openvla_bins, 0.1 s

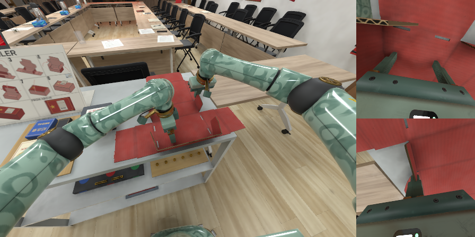R 94 -122 610, -11 37 92, -96 21 -20, 0. L -35 53 518, 10 64 76, -28 -72 64, 94. Base. Head -8 48. Camera 437, 0 -67 -75

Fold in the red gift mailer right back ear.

130 130 119 128 128 128 0 128 128 128 128 128 128 218 128 128 128 128 128
